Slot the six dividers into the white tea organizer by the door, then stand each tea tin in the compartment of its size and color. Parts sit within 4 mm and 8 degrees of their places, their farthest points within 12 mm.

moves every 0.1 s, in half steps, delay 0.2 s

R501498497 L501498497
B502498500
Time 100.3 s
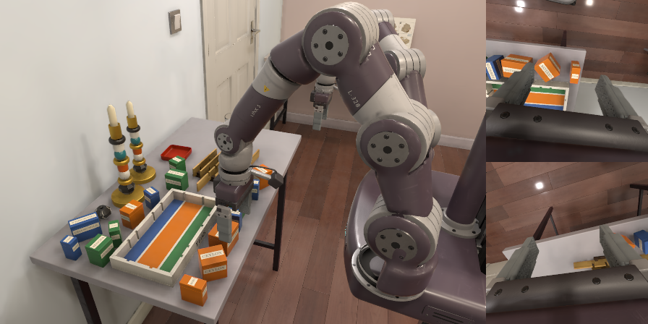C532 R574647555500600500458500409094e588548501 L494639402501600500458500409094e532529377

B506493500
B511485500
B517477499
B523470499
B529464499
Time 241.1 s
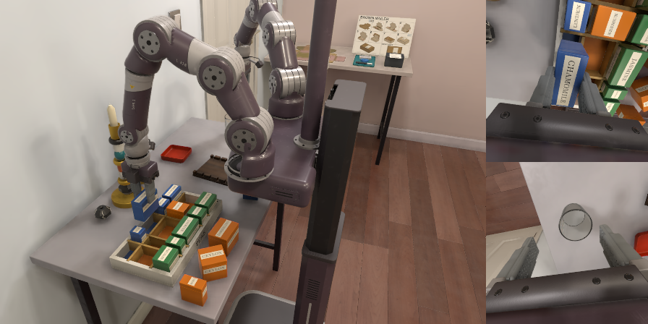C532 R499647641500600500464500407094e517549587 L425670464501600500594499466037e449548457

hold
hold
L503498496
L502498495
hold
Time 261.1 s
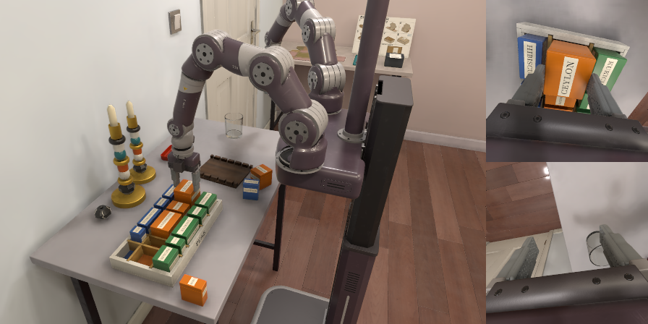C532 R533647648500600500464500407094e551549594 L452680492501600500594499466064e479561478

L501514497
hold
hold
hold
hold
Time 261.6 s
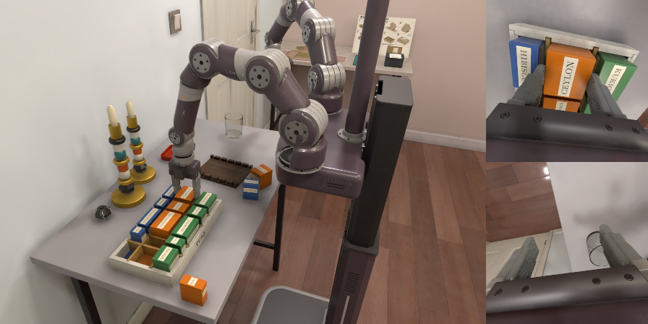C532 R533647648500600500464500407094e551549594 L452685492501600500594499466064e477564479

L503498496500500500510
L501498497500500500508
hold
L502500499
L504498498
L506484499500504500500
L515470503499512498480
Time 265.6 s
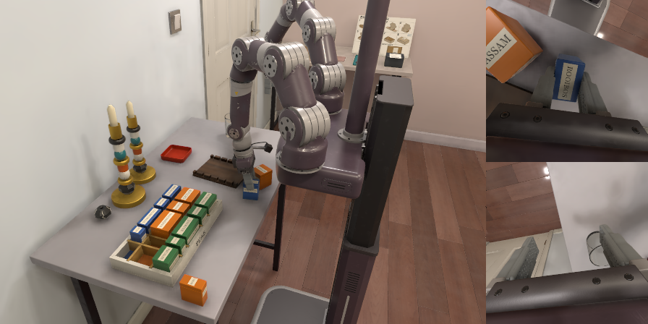C532 R533647648500600500464500407094e551549594 L508691513521598496482499402037e504567502

hold
L504482498
L500460496
L488430486499506503500
L472408472497516504500
L441406443495534507500
L410420419492550511500
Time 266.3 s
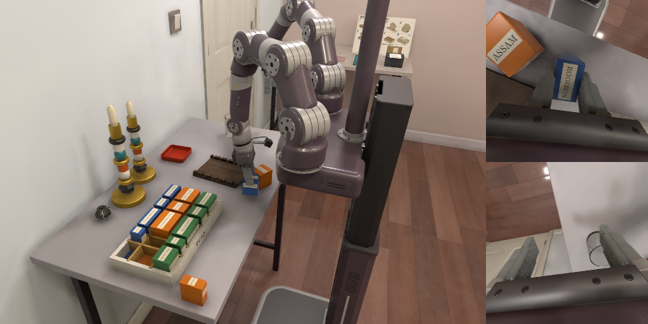C532 R533647648500600500464500407094e551549594 L506681512520598495479499402037e505555497

L390450404491558514500
L385478402494560514500
L390494407498560513500
L393498409498560513500
L395500413499558512500
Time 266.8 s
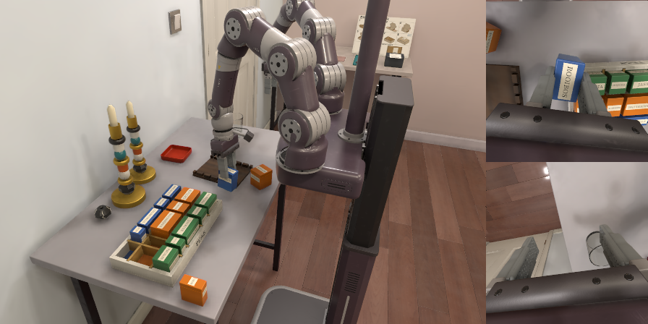C532 R533647648500600500464500407094e551549594 L481667491507599486438494422037e496545481

L395498413500556509500
L395498413500556509500
L395498413503556510500
L396498415503556510500
L395498413502556508500
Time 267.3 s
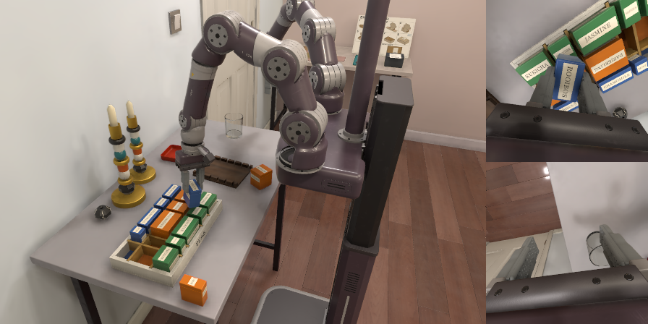C532 R533647648500600500464500407094e551549594 L454667469493599489408489462037e484547465

L391498409499558503500
L389498405495558498500
L395500404484556491500
L407502409472550485500
L433510434472534490500
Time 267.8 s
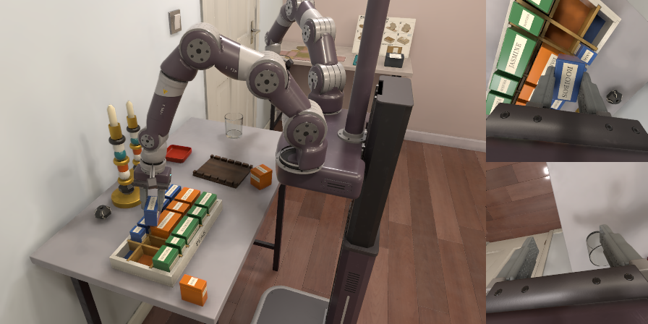C532 R533647648500600500464500407094e551549594 L427667447489599495401489511037e471554449

L461516460479520495500
L483512482
L496504493
hold
hold
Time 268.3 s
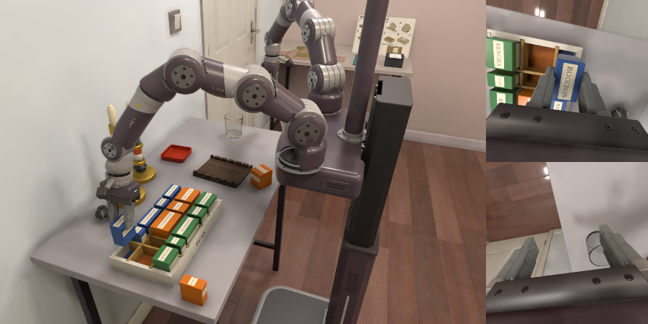C532 R533647648500600500464500407094e551549594 L414670435494598481406501534037e466563448

hold
hold
hold
L500498500
hold
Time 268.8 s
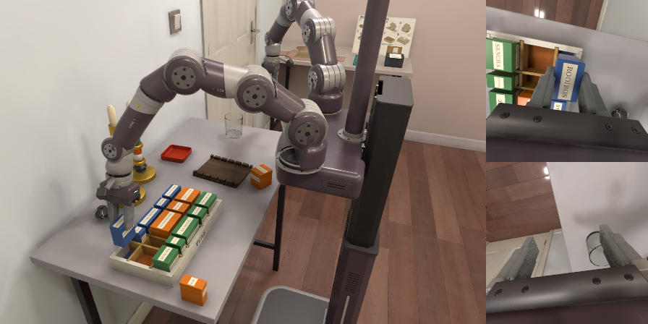C532 R533647648500600500464500407094e551549594 L414670435493598481406500534037e466563448

L502498499
hold
hold
L504520498
L504540498
L503556496
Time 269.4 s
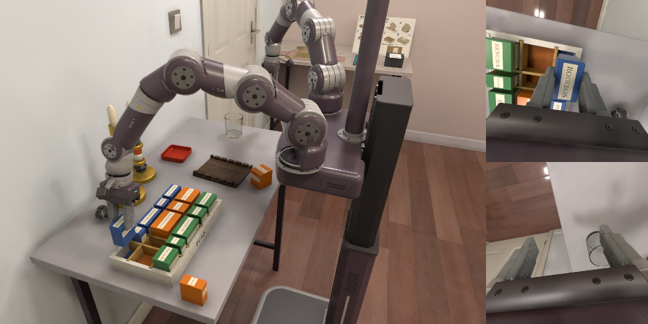C532 R533647648500600500464500407094e551549594 L414672435493598481406500534037e465564448

L501558497500500500500
L502554499
L503546501
L504536498
L504528498
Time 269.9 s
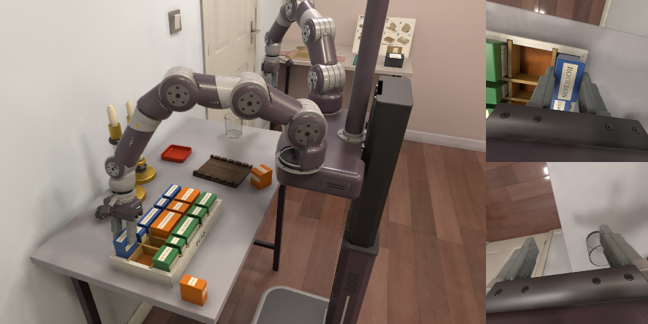C532 R533647648500600500464500407094e551549594 L414686435494598480406501534037e461575448

L502514499
L502504499
hold
hold
L502500499500500500510
L502500499500500500508
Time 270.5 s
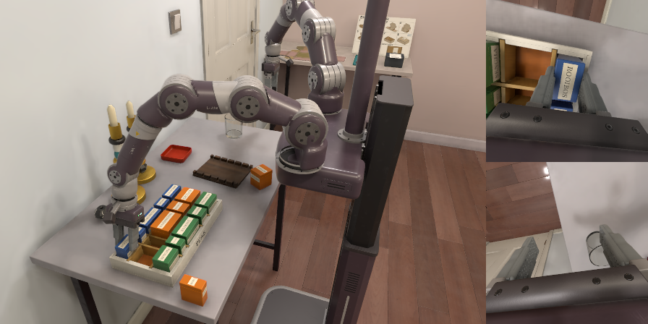C532 R533647648500600500464500407094e551549594 L414690435494598480406501534037e460578448

hold
hold
L502490499
L502474499
L511458508502502499500
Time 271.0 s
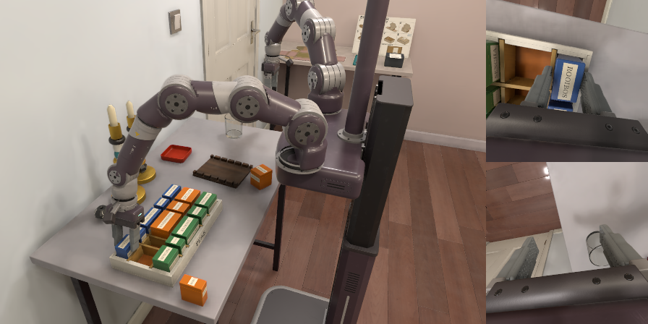C532 R533647648500600500464500407094e551549594 L414690435494598480406501534045e460578448

L529444525505504497500
L552450547510508497529
L575472569513510495500
L590492584516512492500
L594500588518512491500
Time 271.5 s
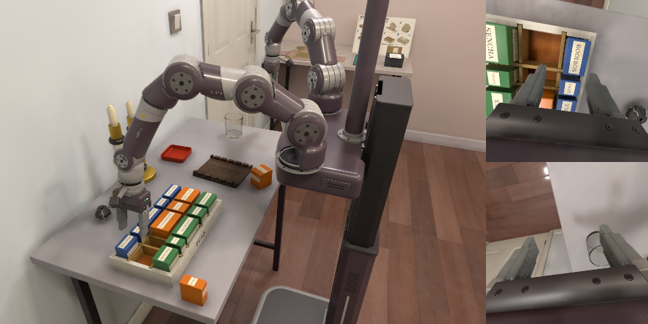C532 R533647648500600500464500407094e551549594 L424679445494599486408500539074e466564451

L598500591516514492500
L601500593514514493500
L607500595511514492500
L603500592506514494500
L600500590504514498500
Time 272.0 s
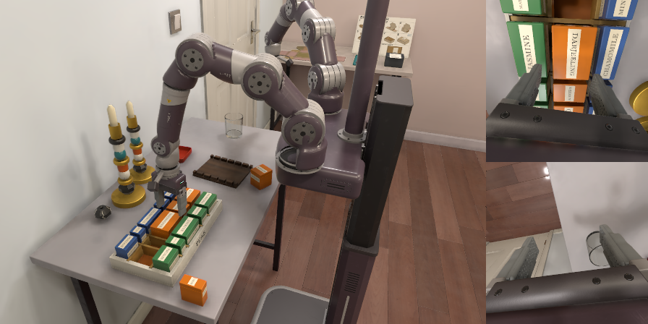C532 R533647648500600500464500407094e551549594 L449679469500600498413501550074e473556464

L598500586504514498500
L596500583503514496500
L594500584501514497500
L595500585502514499500
L597498589502514499500
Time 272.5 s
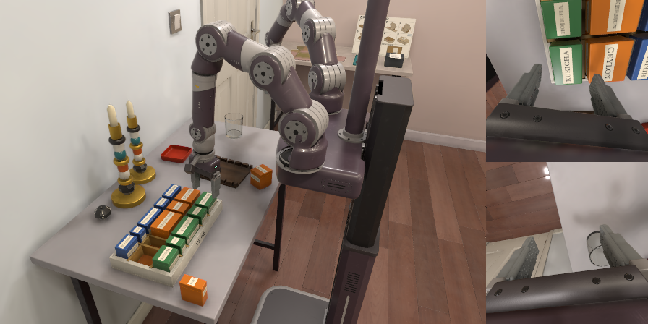C532 R533647648500600500464500407094e551549594 L473679492501600499420501560074e485553484

L601498592502514499500
L602498595500514500500
L599498593500514500500
L595498590502514499500
L593500582502514499500
